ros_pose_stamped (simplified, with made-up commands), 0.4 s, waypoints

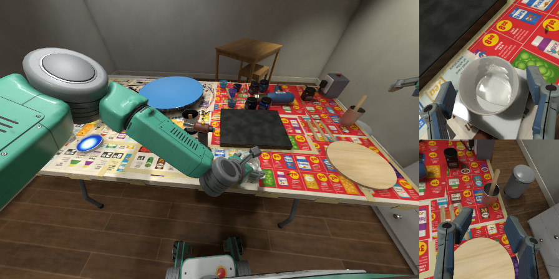R 477 -637 264, 65 -40 -64, -53 -85 0, 45. L 392 -179 35, 50 -62 -60, -78 -62 0, 90. Base. Head -4 47. Camera 121 -11 480, 67 -5 -74, -7 -100 0
right_pose: {position: {x: 0.4773, y: -0.6373, z: 0.2636}, orientation: {x: 0.871, y: -0.249, z: 0.406, w: 0.116}}
right_gripper: {position: 0.0450}
left_pose: {position: {x: 0.3918, y: -0.1787, z: 0.0352}, orientation: {x: 0.805, y: -0.391, z: 0.402, w: 0.193}}
left_gripper: {position: 0.0898}
base: {forward: 0.0000, left: 0.0000, turn_left: 0.000}
head: {pan: -0.073, tilt: 0.827}

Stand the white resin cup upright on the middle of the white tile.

right_pose: {position: {x: 0.4774, y: -0.6375, z: 0.2635}, orientation: {x: 0.871, y: -0.249, z: 0.406, w: 0.116}}
left_pose: {position: {x: 0.3642, y: -0.1444, z: 0.1475}, orientation: {x: 0.805, y: -0.391, z: 0.402, w: 0.193}}
base: {forward: 0.0000, left: -0.0001, turn_left: 0.000}
